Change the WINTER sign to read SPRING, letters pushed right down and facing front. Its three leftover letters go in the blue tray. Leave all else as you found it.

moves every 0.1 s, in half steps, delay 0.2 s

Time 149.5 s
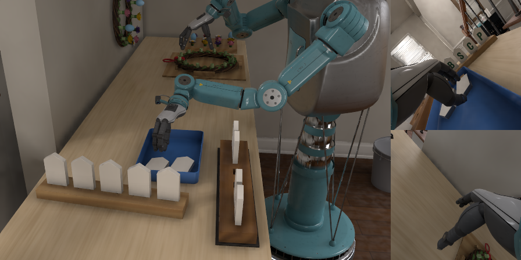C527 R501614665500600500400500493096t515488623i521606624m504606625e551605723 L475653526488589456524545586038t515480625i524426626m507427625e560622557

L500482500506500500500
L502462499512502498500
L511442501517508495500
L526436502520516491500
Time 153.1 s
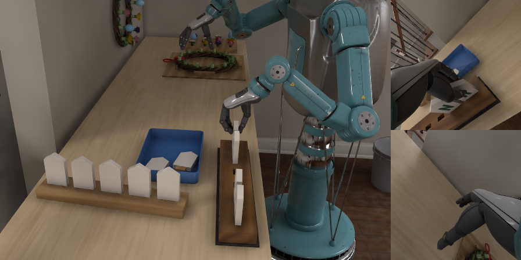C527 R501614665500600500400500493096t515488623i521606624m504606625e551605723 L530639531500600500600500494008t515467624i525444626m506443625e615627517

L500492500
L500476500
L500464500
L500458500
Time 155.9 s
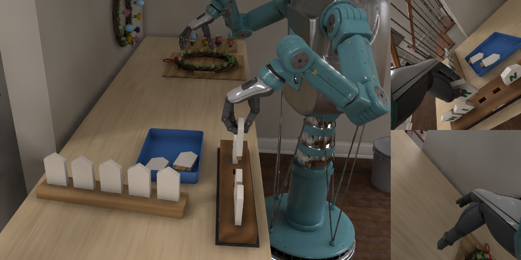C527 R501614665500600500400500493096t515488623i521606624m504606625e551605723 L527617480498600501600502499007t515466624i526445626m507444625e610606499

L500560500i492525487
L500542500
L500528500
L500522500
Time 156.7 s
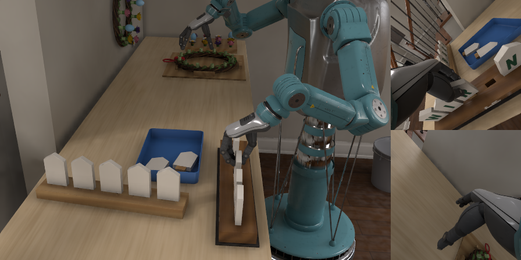C527 R501614665500600500400500493096t515488623i521606624m504606625e551605723 L527636480498600500600502499007t515466624i525445626m507444625e613614504

L500516500
L500522500
L500520500
L500520500
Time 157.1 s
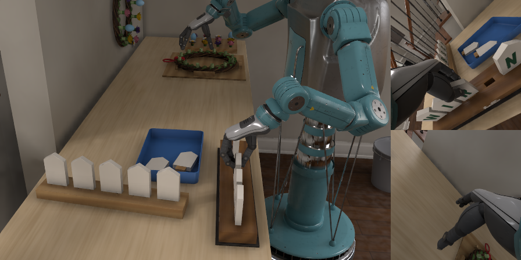C527 R501614665500600500400500493096t515488623i521606624m504606625e551605723 L527639480498600500600502499007t515466624i525445626m507444625e613615505

L500524500
L502526499
Lt506457477i493523489m498519489
hold
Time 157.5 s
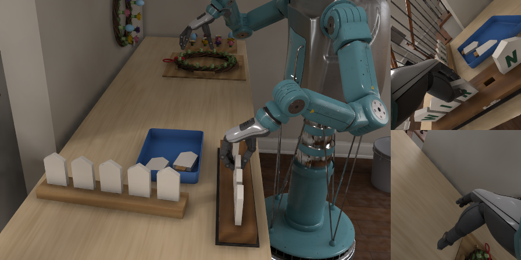C527 R502614666500600500400500493096t515488623i521606624m504606625e551605723 L527639480497600500600503499007t515466624i525445626m507444625e613615505

hold
L500516500t503477491i496512495m500510495
L500510500t501500500i501500500m501500500
L500504500t500501500i500499500m500499500
L502502499502500499500t500501500i500499500m500499500
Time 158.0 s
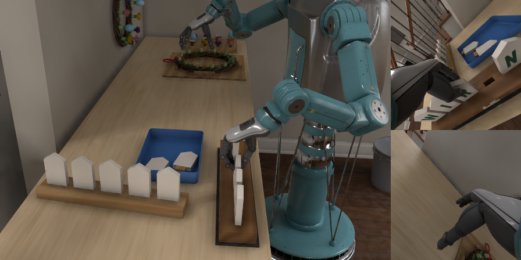C527 R502614665500600500400500493096t515488623i521606624m504606625e551605723 L527639480497600500600503499009t515467624i525444626m507443625e613615505

L502498499t500501500i500498500m500498500
L500496500t500502500i500498500m500498500
L500492500t500507500i499490499m500492500
L500486500t500511500i499486499m500487500
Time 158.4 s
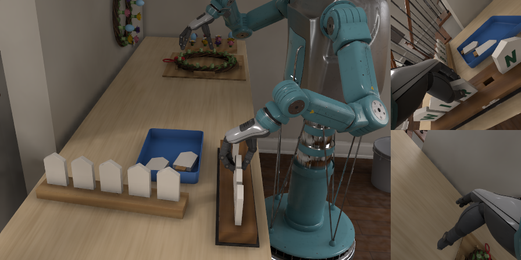C527 R501614665500600500400500493096t515488623i521606624m504606625e551605723 L527639480498600501600502499014t515470625i525441626m507440625e613615505

L500472500i499487499m500488500
L499458496t500504500
L498444480
L496442455499502498500
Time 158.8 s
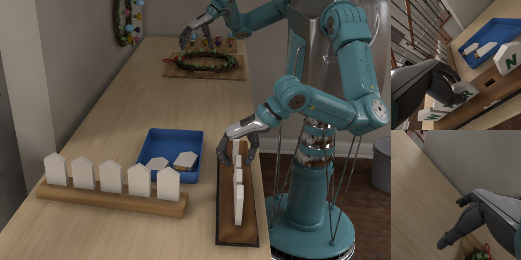C527 R501614665500600500400500493096t515488623i521606624m504606625e551605723 L527634479497600501600503499038t515480625i524427625m507427625e613613503

L493460418499504498500
L492482389499504498500
L493492383499504498500i500501500
L493494397499504498500
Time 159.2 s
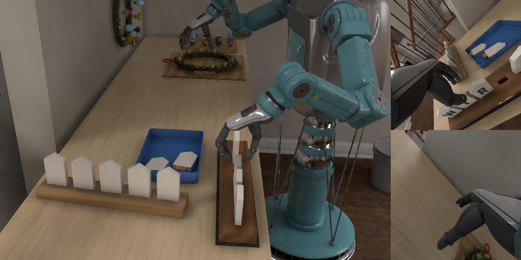C527 R501614665500600500400500493096t515488623i521606624m504606625e551605723 L526625464499600501600501497038t515480625i524426625m507426625e606602496

L494496422497504499500
L495498445
L497498471
L499500490
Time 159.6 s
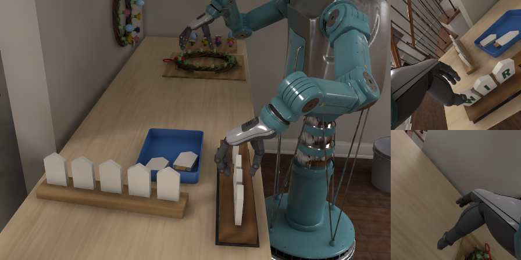C527 R501614665500600500400500493096t515488623i521606624m504606625e551605723 L525624447500600501600500494038t515480625i524427625m507426625e596590493

hold
hold
hold
hold
hold
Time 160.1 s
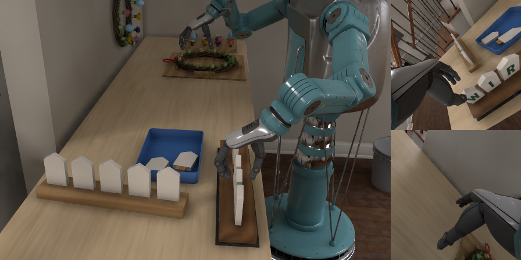C527 R501614665500600500400500493096t515488623i521606624m504606625e551605723 L525624446500600500600500494038t515480625i524427625m507426625e595590493

hold
L500514500t500497500i500501500m500502500
L500528500t500491500i500507500m500508500
L500542500t500487500i500511500m500512500
L500546500t500488500i500511500m500512500
L500540500t500499499i500503500m500502499
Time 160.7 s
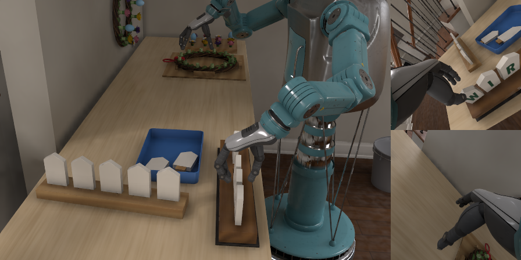C527 R501614665500600500400500493096t515488623i521606624m504606625e551605723 L525628446500600500600500494028t515474625i524431625m507432625e595592494

L500530500t501489497i499505499m499505498
L500518500t503473489i498512496m499513495
L500510500t505461480i496520492m499520491
Lt505462479i496520492m499520490
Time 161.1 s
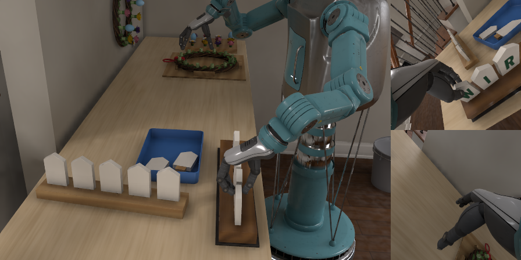C527 R501614665500600500400500493096t515488623i521606624m504606625e551605723 L525635446500600500600500494010t515464623i524439625m506439624e595594495

hold
Lt506464480
Lt507465481i500518492m504519490
Lt507466482i500517493m505518491
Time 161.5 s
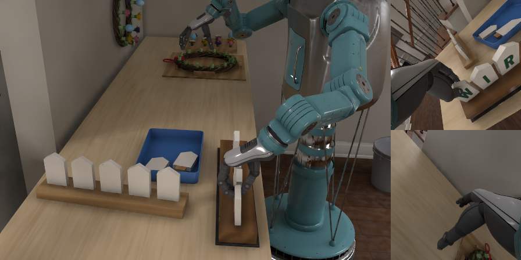C527 R502614665500600500400500493096t515488623i521606624m504606625e551605723 L525636446500600500600500494007t513463623i520441625m500441624e595594495

Lt506468483i499516493m505517491
Lt505469485i498515494m505516492
L502498499t504471486i499514494m505515492
L500482500t503472487m502515492
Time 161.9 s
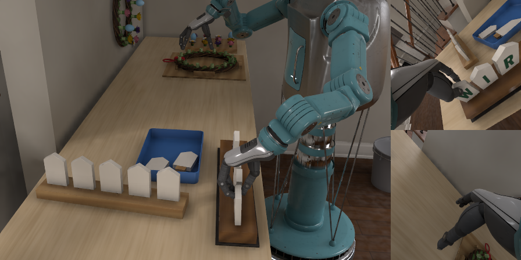C527 R502614665500600500400500493096t515488623i521606624m504606625e551605723 L525636446500600500600500494008t515463623i522440625m502440625e595594495

L500466500t502473488m501515493
L500454500t501474488i497513495m500514493
L500448500
L500438500t501475489i497512495
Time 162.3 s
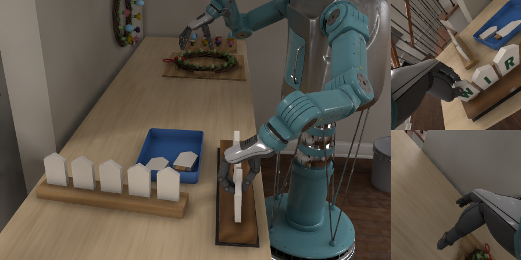C527 R501614665500600500400500493096t515488623i521606624m504606625e551605723 L525631446500600500600500494008t516463623i524441625m505440625e595592494

L499420503m499513494
L498404507
L489414524500496506500e501490497
L478452555500490515500e516542510
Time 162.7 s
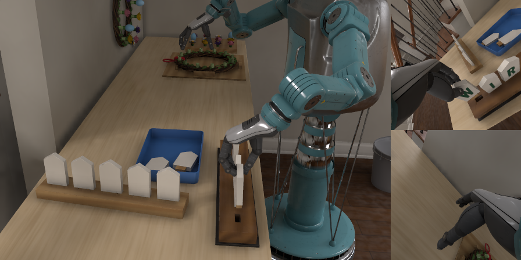C527 R501614665500600500400500493096t515488623i521606624m504606625e551605723 L525617446500600500600500494008t515463623i523440625m506440625e595586492

L470488579502484518500t501474488i499514495m499514493e526580521
L465512597501480523500e534596533
L460530611498478528500e537604545
L457538618497478530500
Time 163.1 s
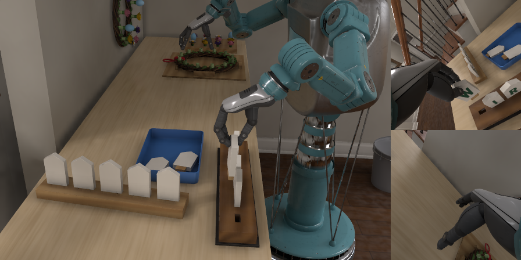C527 R501614665500600500400500493096t515488623i521606624m504606625e551605723 L520608458490599499599510503008t515463623i524440625m506440625e599599496

L456540621498478532500
L454540621495478531500i497512495
L454542621494478529500t501475489
L454540621493478530500e492588609
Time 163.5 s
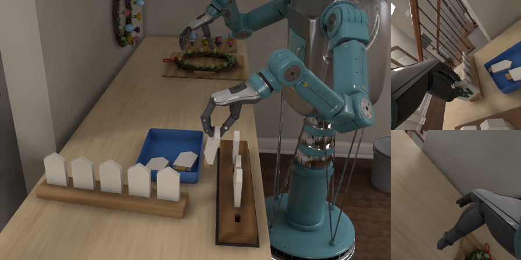C527 R501614665500600500400500493096t515488623i521606624m504606625e551605723 L510616482470595493593531518008t515463623i524441625m506440625e604619509

L454540621491478530500e486584630
L452542622490478528500
L454542621488478529500e490556650
L454542619488476527500e497536631
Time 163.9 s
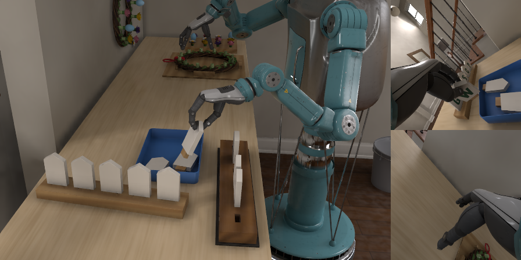C527 R501614665500600500400500493096t515488623i521606624m504606625e551605723 L500624507452586482581551530008t515463623i523440625m506440625e602636535

L455542617487476525500e500520607
L458536607486480523500e495508583
L464532593486484521500e489502560
L472524572488488516500e486500534
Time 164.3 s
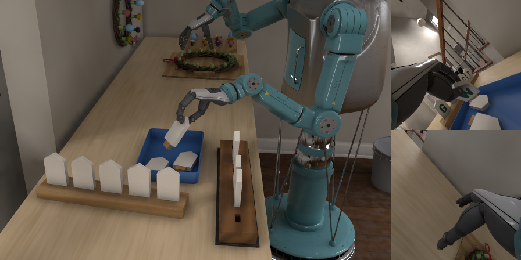C527 R501614665500600500400500493096t515488623i521606624m504606625e551605723 L490632531441574467564567537008t515463623i523440625m506440625e601642558

L480516550493490511500e484498516
L491508524495494506500e489498504
L498502507e496498499
hold
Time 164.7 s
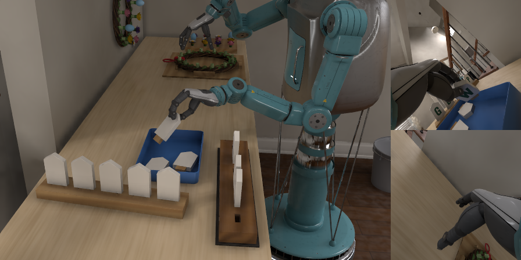C527 R501614665500600500400500493096t515488623i521606624m504606625e551605723 L484636545437565457553576537008t515463623i523440625m506440625e598641563

hold
L499500498
L499510498t500485494i499507497m500508496e501500491
L501534497t500499500i500501500m500501500e504500478
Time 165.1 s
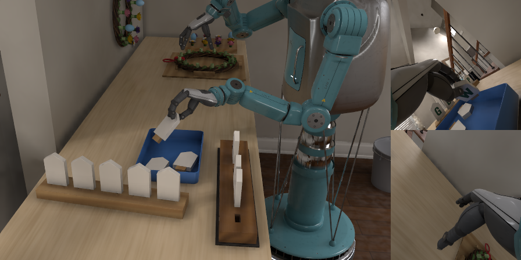C527 R501614665500600500400500493096t515488623i521606624m504606625e551605723 L484637545437565456553576537008t515463623i523440625m506440625e598641563

L501548497t500501500i500499500m500499500e504500467
L501546497t500501500i500498500m500499500e501498464
L499532498t500501500i500498500m500498500e496498468
L499524498t500502500i500498500m500498500e496498474
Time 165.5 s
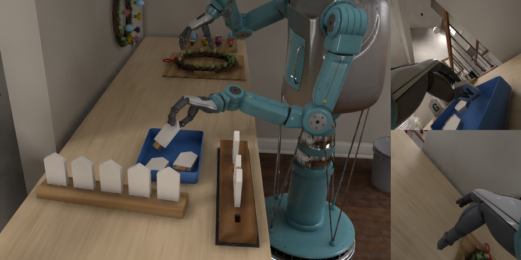C527 R501614665500600500400500493096t515488623i521606624m504606625e551605723 L485645545437564456553576537012t515466624i523439625m506439625e599641558

L500518500503500497500t500509500i500492500m500492500e495498478
L501516502507500489500t500513500i500489500m500489500e491494478
L503514501513500481500i500492500e486492475
L503514503517500476500e481492474
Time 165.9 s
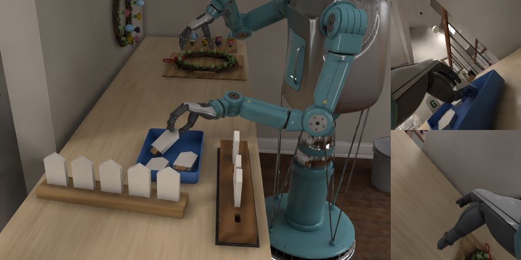C527 R501614665500600500400500493096t515488623i521606624m504606625e551605723 L485649544439567458555574539028t515474624i523431625m506431625e598640552

L508514504519500473500e479492473
L511512509519500473500e483492478
L516508512517500476500e488494489
L519502515516500478500
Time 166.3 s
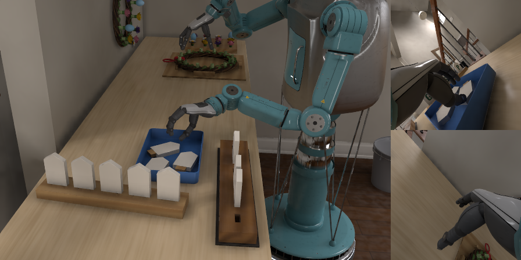C527 R501614665500600500400500493096t515488623i521606624m504606625e551605723 L487652546453582467567558547038t515480624i523427625m506427625e594639547

L516498512511500482500
L508498506
L503500501501500497500
hold
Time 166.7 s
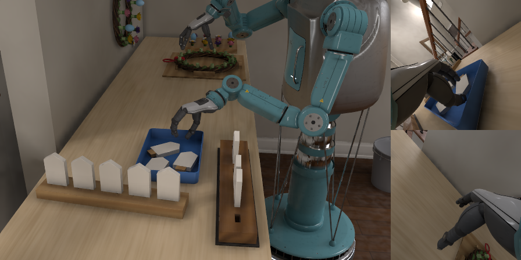C527 R501614665500600500400500493096t515488623i521606624m504606625e551605723 L490653548463589474573545551038t515480624i523427625m506427625e593638548

hold
L500482500503500495500
L501460497507500489500
L507440483510504486500
L516436464512508484500
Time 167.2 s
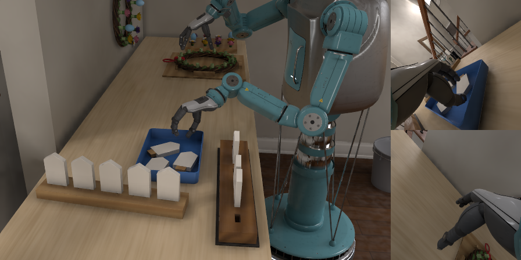C527 R501614665500600500400500493096t515488623i521606624m504606625e551605723 L490649548466591476575541552038t515480624i523427625m506427625e591638548

L528448428511514482500
L540462399508522485500
L548470384507526487500
L547470383507526487500e551460394
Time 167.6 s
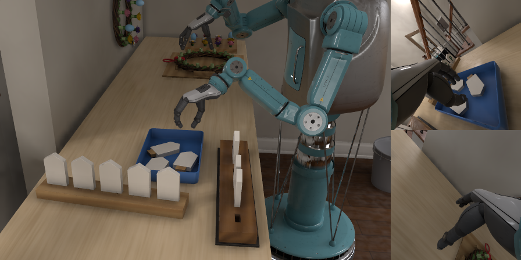C527 R501614665500600500400500493096t515488623i521606624m504606625e551605723 L496639535475596486584529547038t515480624i523427625m506427625e591634536

L545470383507526487500
L546472385507526487500
L546472385505526488500
L546472385504526486500
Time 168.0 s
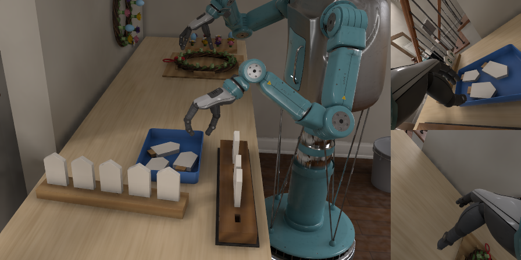C527 R501614665500600500400500493096t515488623i521606624m504606625e551605723 L506633511482598494593519531038t515480624i523427625m506427625e601625516

L546472385504526486500
L546472387502526487500
L546472387502526487500e505444456
L545472389502524487500
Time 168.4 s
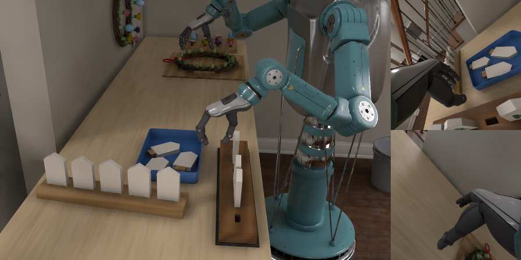C527 R501614665500600500400500493096t515488623i521606624m504606625e551605723 L516627487490600498599510513038t515480624i523427625m506427625e607613503

L538476402500522487500
L533484418499518490500
L522502445498512494500
L511518469499506496500
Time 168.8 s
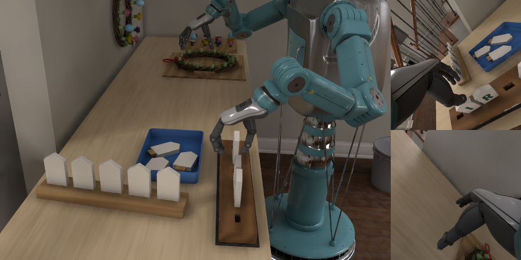C527 R501614665500600500400500493096t515488623i521606624m504606625e551605723 L524622467498600501600502497038t515480624i523427625m506427625e606601496

L505518488
hold
hold
hold
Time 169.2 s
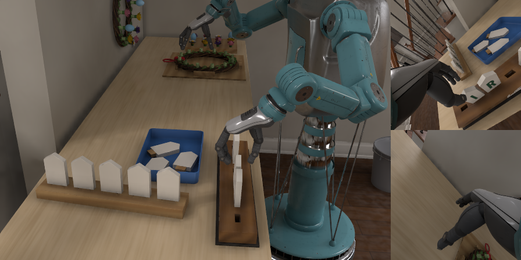C527 R501614665500600500400500493096t515488623i521606624m504606625e551605723 L526625463500600500600500494038t515480624i523427625m506427625e606600495

L498518501t500496500i500503500m500505500
L498536501
L500552500t500496500i500503500m500505500
L500554500t500497500i500503500m500505500
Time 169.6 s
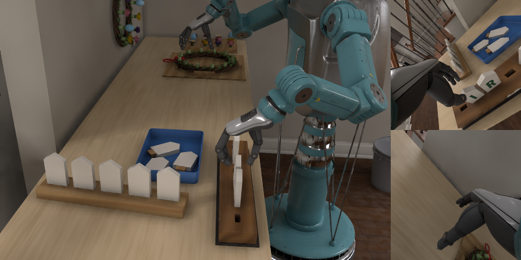C527 R501614665500600500400500493096t515488623i521606624m504606625e551605723 L526628463500600500600500495032t515477624i523430625m506430625e606602496

L500548500t500497500i500503500m500505500
L500538500t500497500i500503500m500505500
L500522500t500497500i500503500m500505500
L500510500t500497500i500503500m500505500
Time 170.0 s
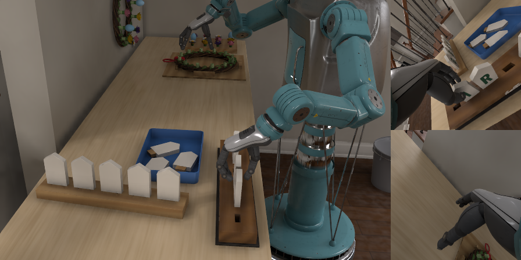C527 R501614665500600500400500493096t515488623i521606624m504606625e551605723 L526638463500600500600500495024t515473624i523433625m506436625e606606498

L500504500t500497500i500503500m500505500
Lt500496500i500503500m500505500
Li500503500m500505500
Lt500499501i500504501m500503500
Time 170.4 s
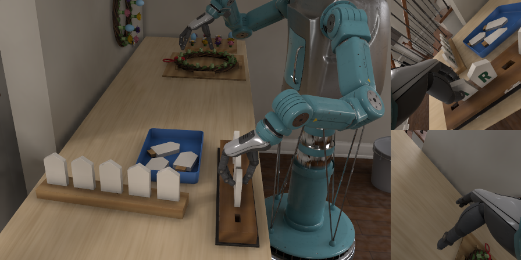C527 R501614665500600500400500493096t515488623i521606624m504606625e551605723 L526639463500600500600500495015t515470624i523437625m506442626e606606499

Lt500501500m500500499
Li500505500
Li500507499
L500492500i500506500
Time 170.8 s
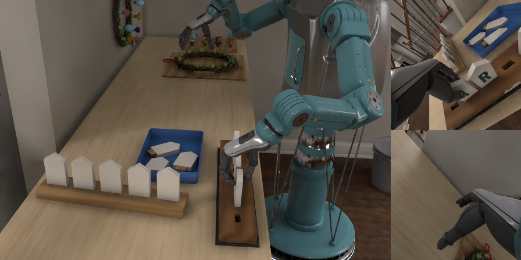C527 R501614665500600500400500493096t515488623i521606624m504606625e551605723 L526639463500600500600500495014t515471625i523441626m506443625e606606499

L500478500
L500464500t502482495i499507497m500507497
L500460500t504466487i497514493m499514493
L500456500t506457478i495520489m499518490
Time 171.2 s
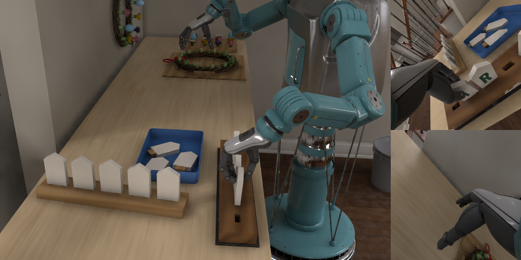C527 R501614665500600500400500493096t515488623i521606624m504606625e551605723 L526635463500600500600500495010t515470624i524445626m506444624e606605498

L500448500i495521489m499518489
L501434502i494522489m499520489
L501416502
L502412518i495523488
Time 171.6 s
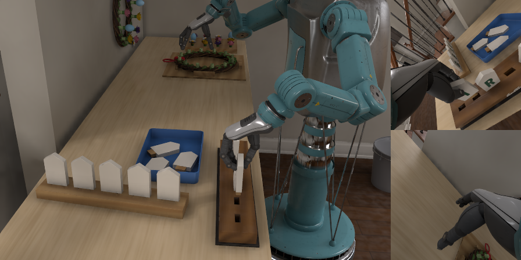C527 R501614665500600500400500493096t515488623i521606624m504606625e551605723 L526624463500600500600500495007t515467624i524445626m506444624e606600495

L503422549
L505446582
L506474605
L504494608
